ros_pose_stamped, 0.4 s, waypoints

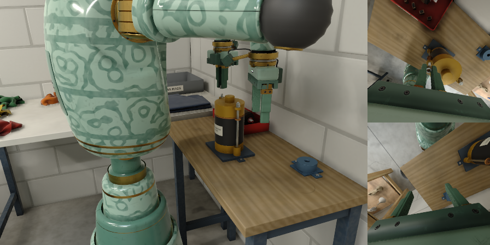R 326 -263 1010, -1 0 -100, 34 94 -1, 80. L 378 62 1013, -1 1 -100, 32 -95 -1, 12. Base. Camera -77 -857 1243, 29 89 -34, 94 -33 -4
right_pose: {position: {x: 0.3256, y: -0.2628, z: 1.0096}, orientation: {x: -0.171, y: -0.985, z: 0.002, w: 0.004}}
right_gripper: {position: 0.0804}
left_pose: {position: {x: 0.3785, y: 0.0619, z: 1.0130}, orientation: {x: -0.987, y: -0.161, z: 0.003, w: 0.003}}
left_gripper: {position: 0.0121}
base: {forward: 0.0000, left: 0.0000, turn_left: 0.000}

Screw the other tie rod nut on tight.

right_pose: {position: {x: 0.3265, y: -0.2623, z: 1.0095}, orientation: {x: -0.171, y: -0.985, z: 0.004, w: 0.005}}
left_pose: {position: {x: 0.3772, y: 0.0583, z: 1.0026}, orientation: {x: -0.987, y: -0.161, z: 0.007, w: 0.000}}
left_gripper: {position: 0.0000}
base: {forward: 0.0001, left: 0.0000, turn_left: 0.000}
